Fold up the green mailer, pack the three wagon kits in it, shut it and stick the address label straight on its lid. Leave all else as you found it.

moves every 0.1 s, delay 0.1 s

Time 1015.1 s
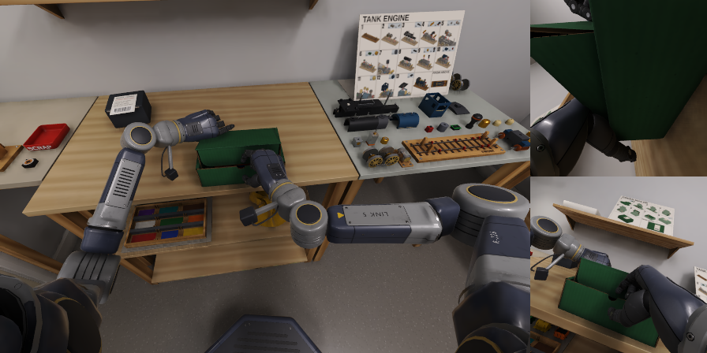C550 R489604345449566555493433574018t515523625i515568625m506543574r490540566l478539560e596583297 L464607389515554583403525501065t514509623i516402626m506457574r490460566l478461559e414615283

R500500503 Li500493498
Ri499507500 Li501492497
L504513502i501493497
Ri499508500 Li501495498
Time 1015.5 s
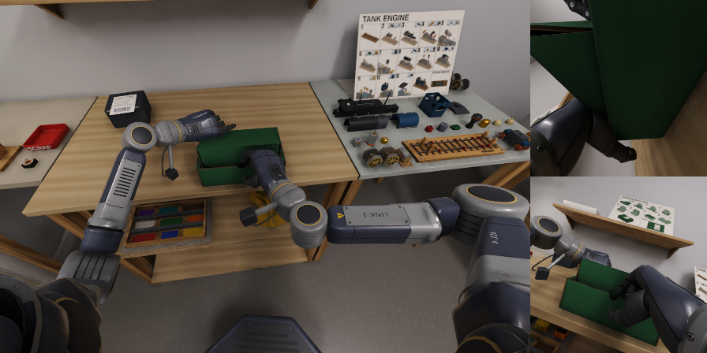C550 R489604345449566555493433574019t515523625i515569625m506544574r490540566l478539560e596583297 L464607389514555582403524500066t515508623i516396624m506457574r490460566l478461559e414615283

Li501495498
Li500494498
Ri500508501 Lt503500501
Ri500509501
hold
Lt504498500
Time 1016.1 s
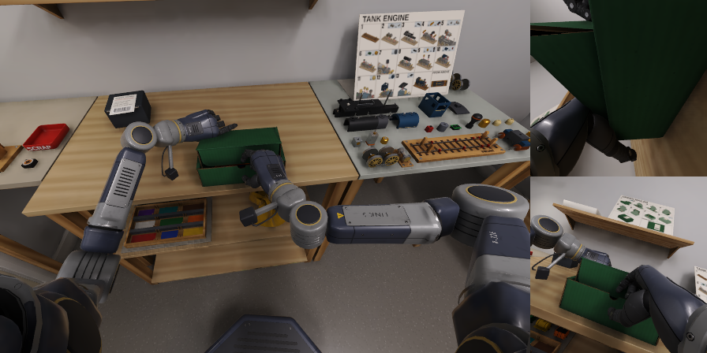C550 R489604345449566555493433574019t515523625i515570625m506544574r490540566l478539560e596583297 L464607389514555582403524500070t515509623i515391623m506457574r490460566l478461559e414615283

Ri499508501 Lt503499500i500501500
hold
R500499502500501499500 Lt502499500i500501500
R499496500501504495500 Li501500500
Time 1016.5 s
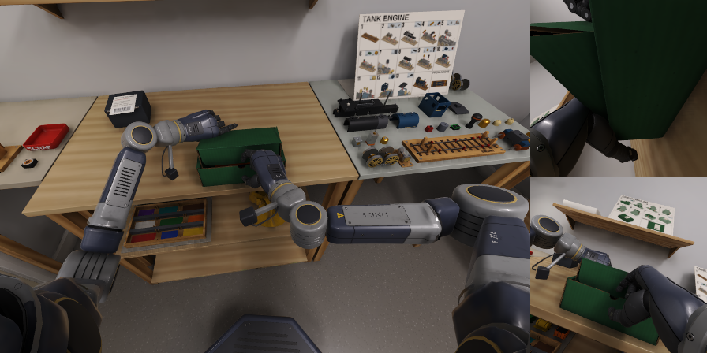C550 R489604345449566555493433574020t515523625i515572625m506544574r490540566l478539560e596583297 L464607389514555582403524500069t516509623i515393623m506457574r490460566l478461559e414615283

R497492497502509490500
R496491495502512487500i499506500
R495491494502512487500e462491522
R495490494501512486500i499505500
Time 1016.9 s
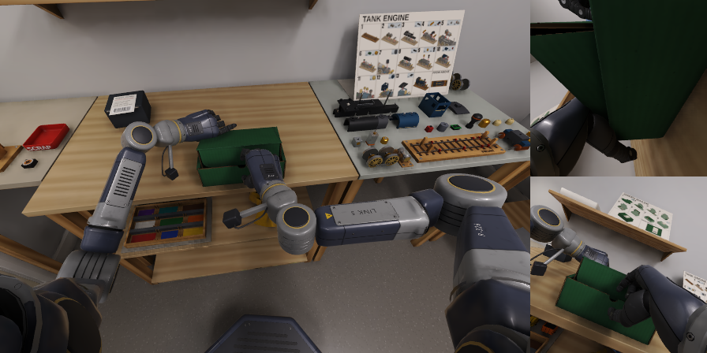C550 R489602343464571561493433574021t515523625i515573626m506544574r490540566l478539560e587582303 L464607389514555582403524500067t516508623i515395624m506457574r490460566l478461559e414615283

R496489495501512486500 Li501497499
R497481499499510489500
R497472504496507492500i500498500
R497474517493504494500i500495500e488482507
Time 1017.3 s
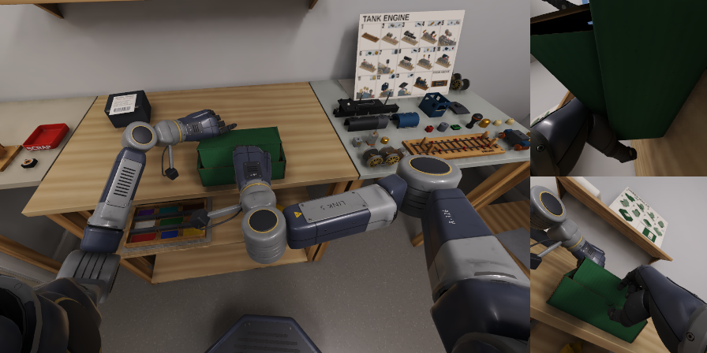C550 R488596341488575565492434575023t515522625i514577626m506544574r490540566l478539560e572578310 L465607389514555582403524500067t516508623i515394624m506457574r490460566l478461559e414615283

R497485529491501497500i500494500e498485503
R498503525491500499500e503497500
R500520513493500500500e504507498 L504512502
R500529502 L501508507499498499500
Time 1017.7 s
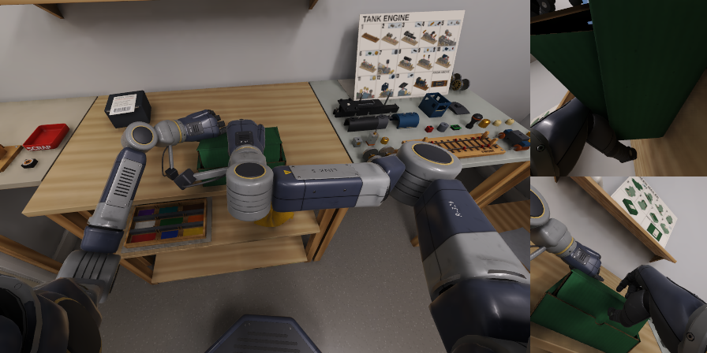C550 R487590350495583555491444583021t515522625i515572626m506543574r490540566l478539560e569573312 L465607389513555582403524500067t516508623i515394624m506457574r490460566l478461559e414615283

R501530496499500500500 L497501514494497499500e495487513
R501528495 L496489514492498499500i500499500
R501524495i501498499 L497477508491499498500i499500500
R501514495 L498469500489501498500t497502501
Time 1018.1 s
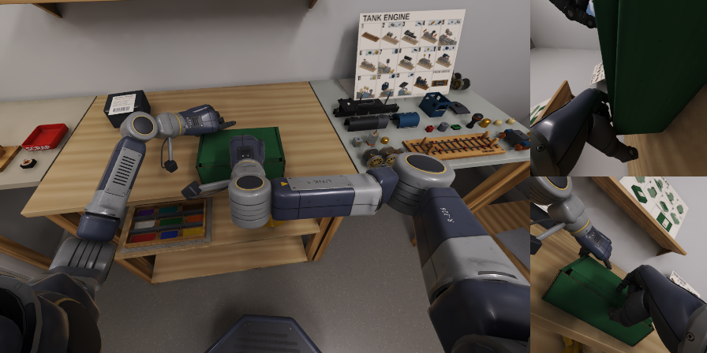C550 R487601349495585553491447584021t515522625i515573626m506543574r490540566l478539560e570578309 L463608392511562578403523496068t518508623i516394624m506457574r490460566l478461559e411609288

Ri501497499 L499469496489502499500t497503500
R501495498i500494499 L501479497492502499500t497504500
R501484497i500492499e500490503 L501492499i500501500
R501476496e498487504
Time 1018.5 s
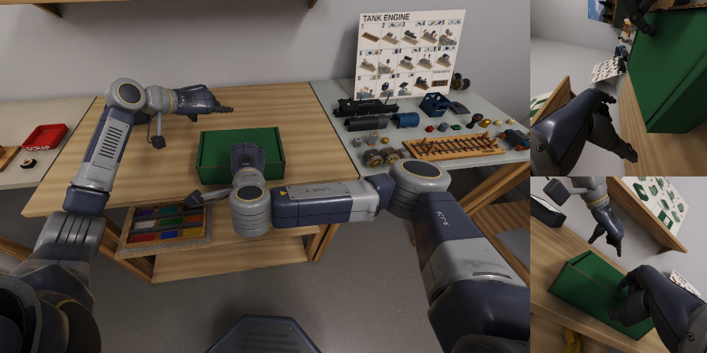C550 R487605348495585553492447584021t515522625i515574625m506544574r490540566l478539560e570580309 L463596392514574566403524494071t516511623i515394623m506457574r490460566l478461559e409598296

R501474495i500499501e499487504
R501482496i500501501
hold
hold
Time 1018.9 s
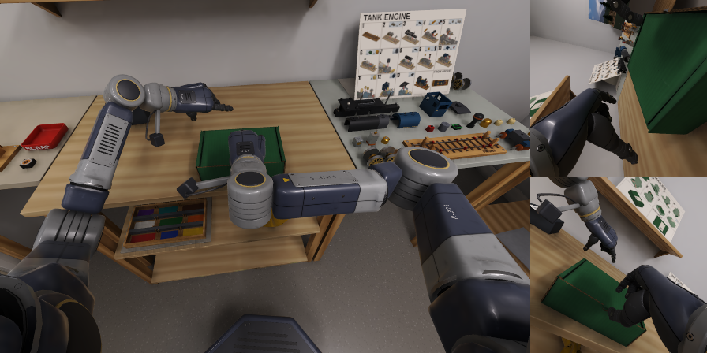C550 R487596346495585553491447584020t515522625i515571625m506543574r490540566l478539560e569575310 L463595392515574565403524494072t515512623i515395623m506457574r490460566l478461559e409598296

hold
hold
hold
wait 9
R510498507498494497500t500502499i500497499 L493499488502494496500t500492501i500512502
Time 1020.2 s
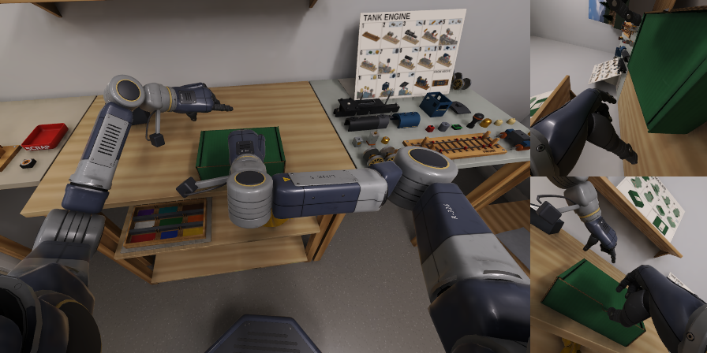C550 R487595346495585553491447585020t515522625i515571626m506543574r490540566l478539560e569575310 L463595392514574565403524494072t515512623i515395623m506457574r490460566l478461559e409598296

R520496515495487494500t500507499i500493499m500500498r500500499l501501498 L485498477503488492500t500486501i500519502
R525495517494485492500t500503500i500497500m501500500l500500499 L482497473503486490500t500485501e495528464
R525496517494484492500t500506499i500495499m500500499r500501498l500500499 L483496474503486490500i500513500
R524496518494484493500t500497500i500502500m500500501r500500501l500500501 L483497474503486490500i500512500
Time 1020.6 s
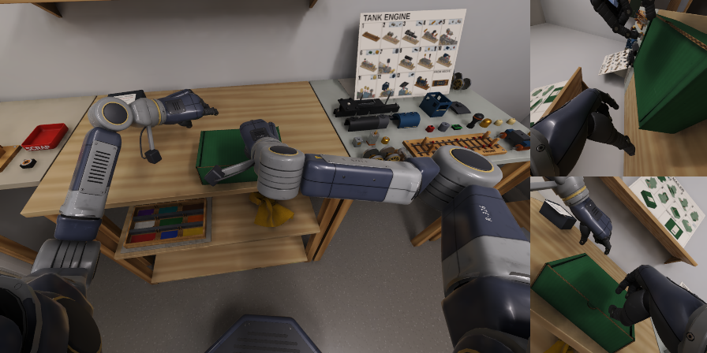C550 R495594352495589545472455585014t515527624i515567625m506543573r490540565l479539559e582572307 L456595383512570570409536479048t515498627i515413625m506457574r490460566l478461559e407607285

R523497518494485493500r500500501 L483497475503485489500t500498498i500512500
R523496517494485492500t500496501 L483497475503485490500t500491499i500512500
R523496517494485492500e522480488 L483498475503486490500t500488500i500511500
R523496517494485493500 L483498475503486490500t500488500i500505500
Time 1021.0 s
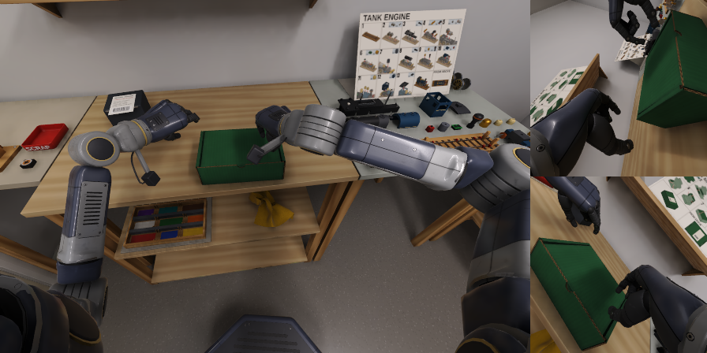C550 R505593360496594535448468579017t515524624i516569625m506543574r490540566l479539560e596566301 L448593373506565575423551462034t515491624i515427625m507457574r490460566l478461559e411619270

R523497517494485493500 L483498474503486490500t500489500i500505500
R523496517494485492500 L483497474503486490500t500490500
R523496517494485492500 L482497475502486490500t500497500i500502500
R522497517494484492500 L482498475502486490500t500497500i501506499r500500499
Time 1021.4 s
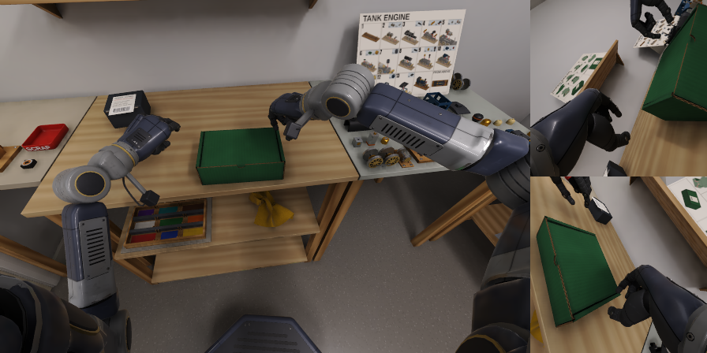C550 R515592368500597526429482568017t515524625i516569625m506543574r490540566l479539560e601559297 L440592362500561579441564450018t515478624i515433626m507457574r490460566l478461559e424629256

R522497517494484492500 L484498477503487491500t500498500i500501500r499500500
R522497517494485492500 L490498486502492495500t500496500
R520497515494486493500 L497499495t500496499i500502499
R512498509497490495500 L500500499t499497500i499498500
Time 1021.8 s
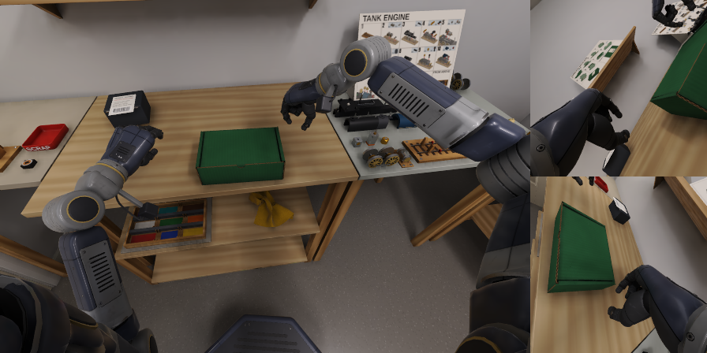C550 R525591375506598517414497551017t515524625i516569625m506543574r490540566l479539560e598558300 L434591355494559580457571444015t516475624i516435625m507457574r490460566l478461559e437633248

hold
hold
Li500499500
B500501500
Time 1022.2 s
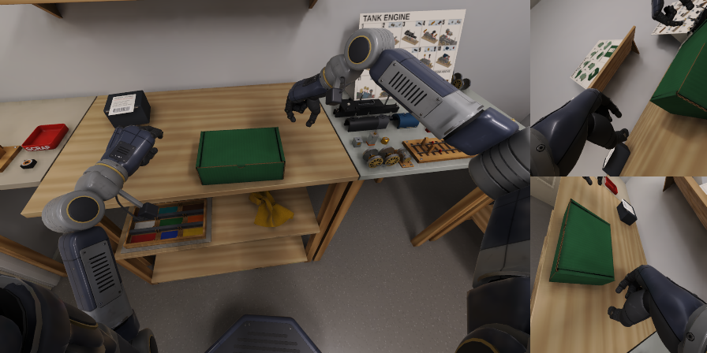C550 R527591377508598516411500545017t515524625i516569625m506543574r490540566l479539560e595558301 L434592355494559580456571444013t515473624i515433625m507456574r490460566l478461559e438633248

B498509498
B496524494
L497500498500500499500 B494539490
L493501498 B493549488
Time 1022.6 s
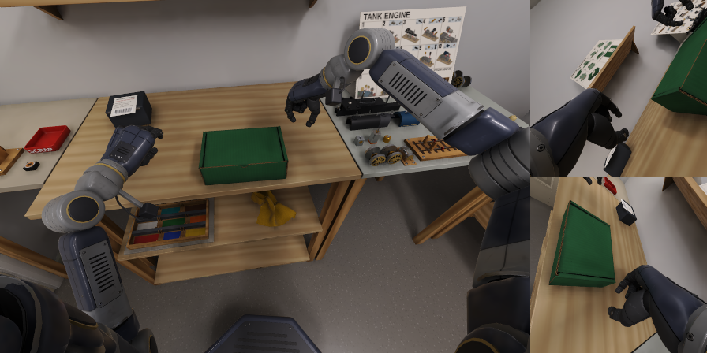C550 R527591377507598516411500546017t515524625i516569625m506543574r490540566l479539560e595558302 L433591355494560580456570444013t515473624i515433625m507456574r490460566l478461559e437633247

B492552487
B493547488
B495536491
B497521495
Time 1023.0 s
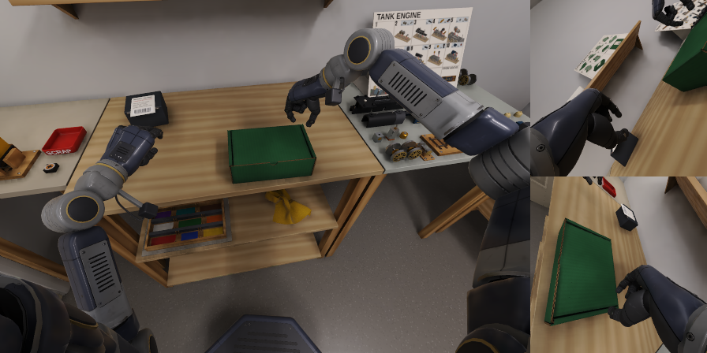C550 R528590377509598516411501545017t515524625i516569625m506543574r490540566l479539560e599558302 L434592355495560580457571444013t515473624i515433625m507456574r490460566l478461559e441633248

hold
hold
hold
hold
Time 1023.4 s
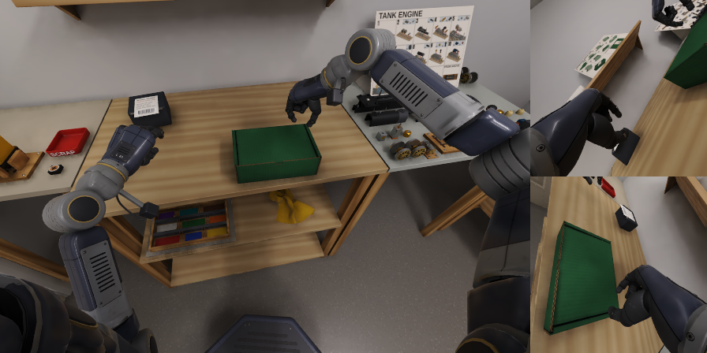C550 R528591377508598516411500546017t515524625i516569625m506543574r490540566l479539560e595558301 L434592355494560580456571444013t515473624i515433625m507456574r490460566l478461559e437633248

R496499499500500500500
hold
R500499499
hold
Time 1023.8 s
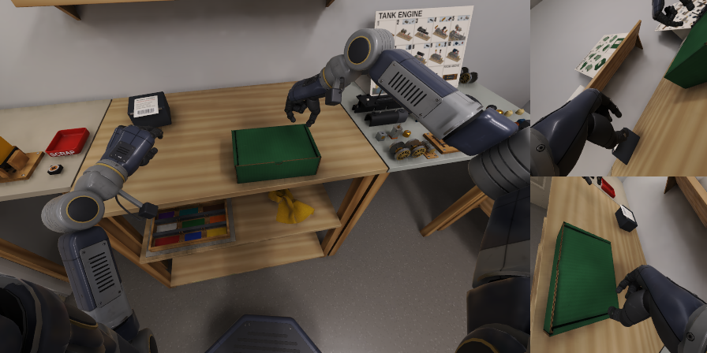C550 R527591377508598516411500546017t515524625i516569625m506543574r490540566l479539560e596558301 L434592355494560580457571444013t515473624i515433625m507456574r490460566l478461559e438633248

hold
hold
L492501510501494496500
L484502521503488491500
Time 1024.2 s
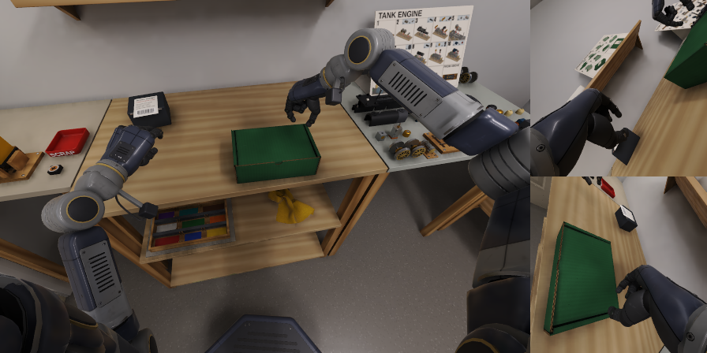C550 R527591377508598516411500546017t515524625i516569625m506543574r490540566l479539560e595558301 L433592355494560580458571444013t515473624i515433625m507456574r490460566l478461559e438633248

L481502525503485490500
L481501525503485490500
L482501524504485490500
L482501524504485490500
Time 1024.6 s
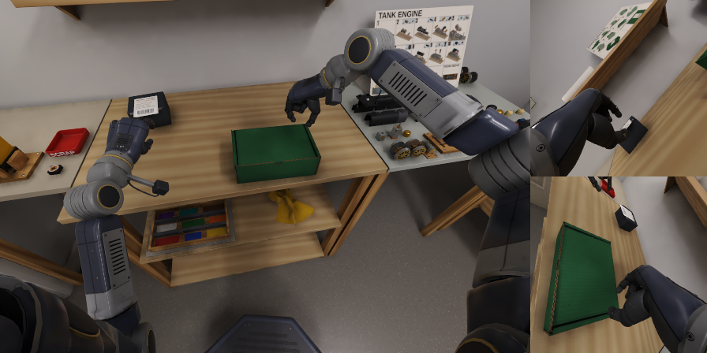C550 R527591377508598516411500546017t515524625i516569625m506543574r490540566l479539560e595558301 L425593367486558580482578440013t515473624i515433625m507456574r490460566l478461559e436632251

L482501525504485489500
L481502526504485490500
L481505528503486491500
L482509530503488492500
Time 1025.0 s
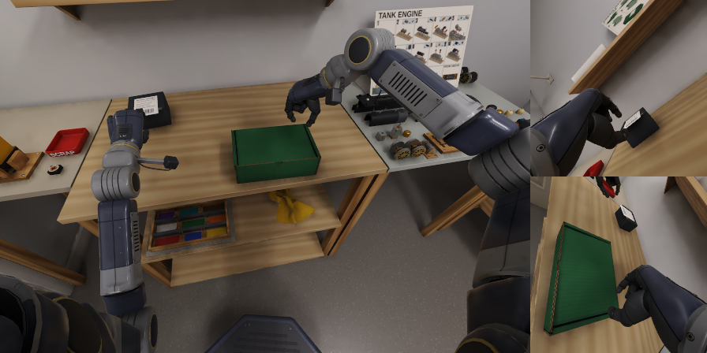C550 R527591377508598516411500546017t515524625i516569625m506543574r490540566l479539560e595558301 L417594379477557579507582443013t515473624i515433625m507456574r490460566l478461559e435631258

L485515529502492495500
L489518525501496498500
L493512514
hold
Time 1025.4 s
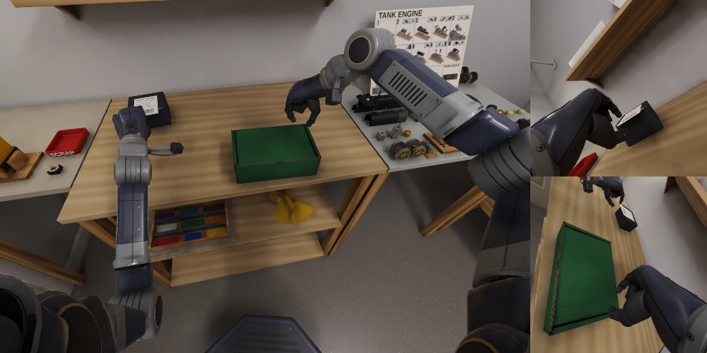C550 R527591376508598516411500546017t515524625i516569625m506543574r490540566l479539560e595558301 L411601391474558577518582445013t515473624i515433625m507456574r490460566l478461559e435630267

hold
hold
L500499499
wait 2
L499499500
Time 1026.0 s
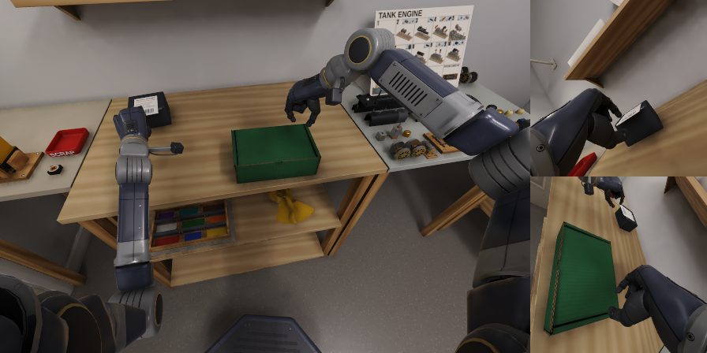C550 R527591377508598516411500546017t515524625i516569625m506543574r490540566l479539560e595558301 L411601391473557577518582446013t515473624i515433625m507456574r490460566l478461559e435629268

hold
hold
hold
L495502509
L490504519500501500500
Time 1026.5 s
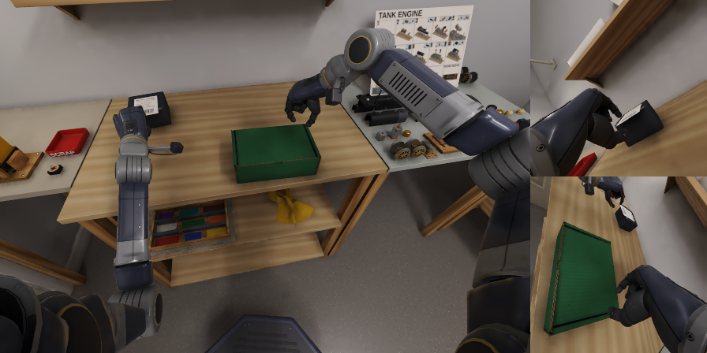C550 R527591377508598516411500546017t515524625i516569625m506543574r490540566l479539560e595558301 L411601391473557577518582446013t515473624i515433625m507456574r490460566l478461559e435629268

L490503521
L492502519
L494501517
L495500515
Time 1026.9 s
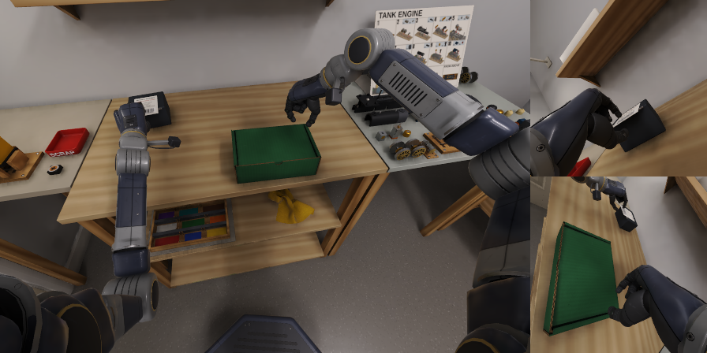C550 R527591376508598516411500546017t515524625i516569625m506543574r490540566l479539560e595558301 L407603400474558577518582445013t515473624i515433625m507456574r490460566l478461559e432626274

L496499509
L499499502
hold
hold
